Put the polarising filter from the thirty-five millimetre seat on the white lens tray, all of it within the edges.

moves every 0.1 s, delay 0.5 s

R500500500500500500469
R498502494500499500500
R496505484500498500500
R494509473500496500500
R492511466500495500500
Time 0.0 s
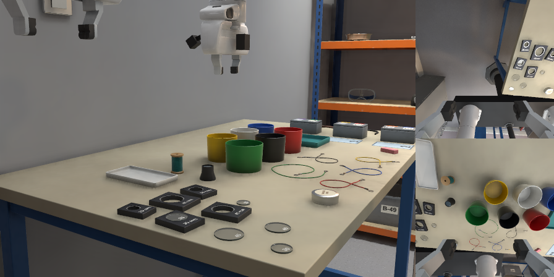C510 R511506516500600500546500589080e612411467 L456491379500600500546500589080e544408304

R490513461500495500500
R489515456500494500500
R489516454500494500500
R489516454500495500500
R489516455500495500500
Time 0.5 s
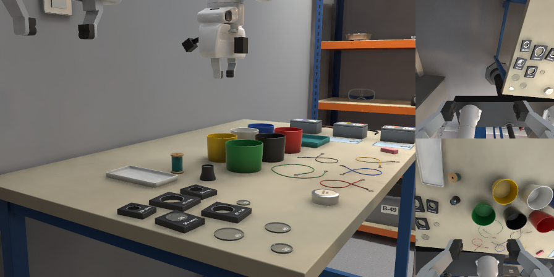C510 R509508507500600500542500591051e611411466 L456491379500600500546500589080e544408304

R489517454500494500500
R489517454499494501500
R489517454499494501500
R489518455500495500500
R489519455500495500500
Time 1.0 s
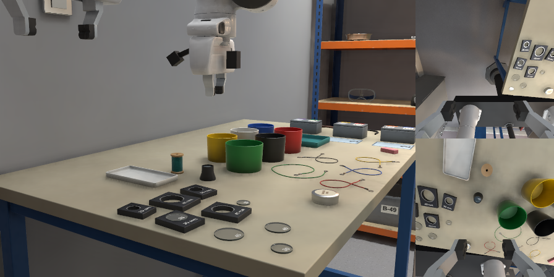C510 R503517483500600500532500595049e608411463 L456491379500600500546500589080e544408304

R489519455500494501500
R490520456499494501500
R489521456499494500500
R489523457500495500500
R490524458500495501500
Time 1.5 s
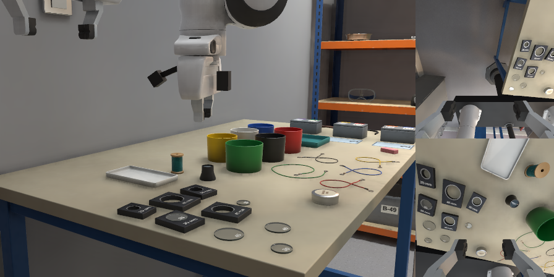C510 R496527457500600500522500597049e599415460 L456491379500600500546500589080e544408304

R491526460500494501500
R492526466499494500500
R493526473499495500500
R495522484500495501500
R498518491500496501500
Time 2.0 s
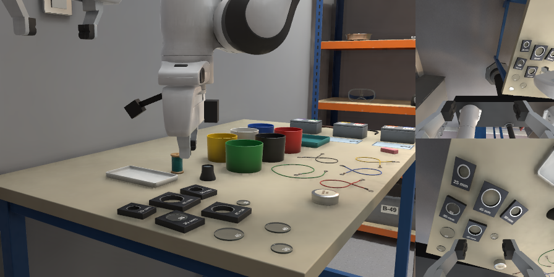C510 R490539432500600500512500599049e587421456 L456491379500600500546500589080e544408304

R499511497499498501500
hold
hold
hold
hold
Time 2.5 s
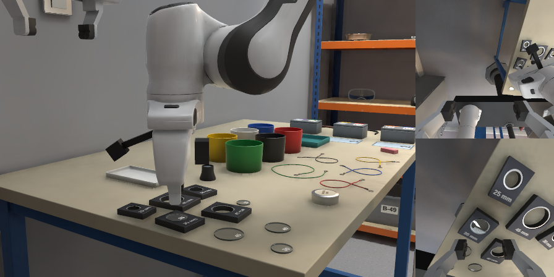C510 R487552417501600500501500600049e576431451 L456491379500600500546500589080e544408304

R500505500500499500500
R499510500
R500511500
R500507500
R500504500
R500503500
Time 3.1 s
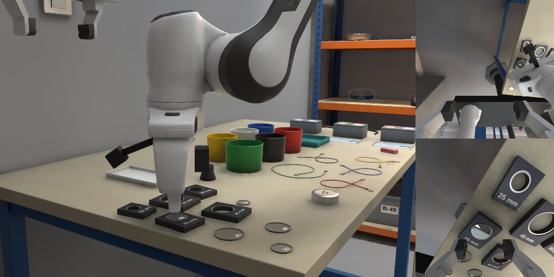C510 R487554417500600499500501600049e574433451 L456491379500600500546500589080e544408304

R500502500
R500502500
R500504500
R500505500
hold
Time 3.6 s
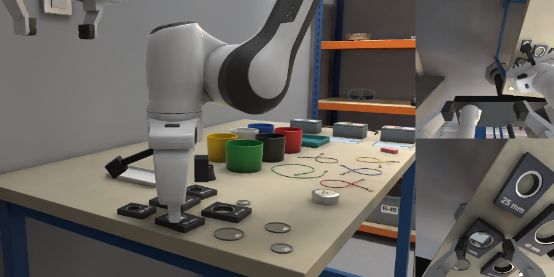C510 R486558417500600499499501600049e572435450 L456491379500600500546500589080e544408304

R501505500500500500492
hold
hold
hold
hold
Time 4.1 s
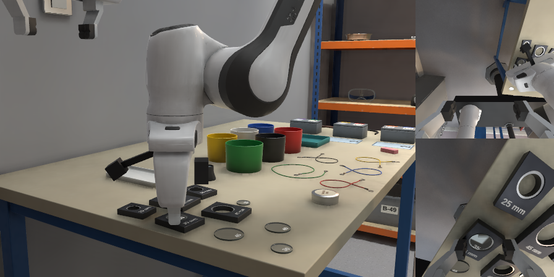C510 R486559417500600500499500600049e572435450 L456491379500600500546500589080e544408304

hold
R501505500500500499496
hold
hold
R501505501500500500500
R501505501500500500491
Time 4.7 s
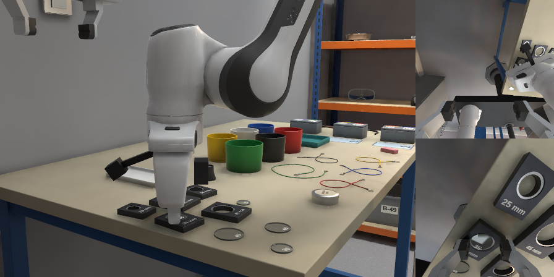C510 R486559417499600500499500600042e572435450 L456491379500600500546500589080e544408304

hold
hold
hold
R501505501500500500493
hold
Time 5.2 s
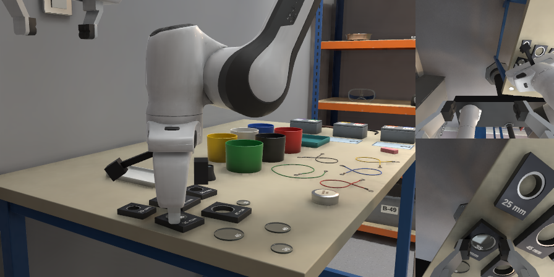C510 R486559417500600500499500600038e572435450 L456491379500600500546500589080e544408304

hold
R501503501
R501502501
R501500501500500499504
R501499501
R500496500
R500495500
R500497500
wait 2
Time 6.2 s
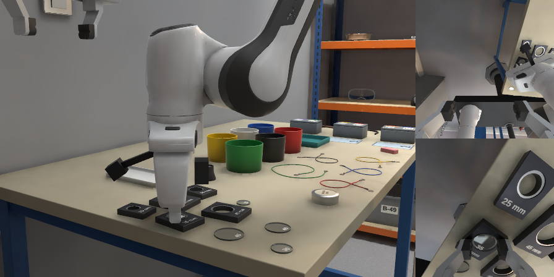C510 R486559417500600500499500600034e572435450 L456491379500600500546500589080e544408304

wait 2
R499495503500499501500
R498491507500497501500
R495490514500496500500
R493492521500496499500
R491492529500496499500
R490493534500495500500
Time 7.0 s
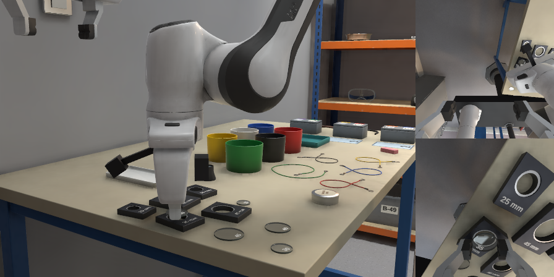C510 R486558417500600500499500600034e573435450 L456491379500600500546500589080e544408304

R487494540500495500500
R486495544500496500500
R486497545500496500500
R486499545500496500500
R485499546500496500500
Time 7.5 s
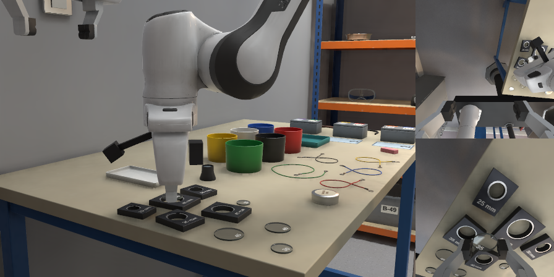C510 R484553426500600500491500600034e574433454 L456491379500600500546500589080e544408304

R486500545500496501500
R487501542500496501500
R488503539500495500500
R489504534500495500500
R492505528501496500500
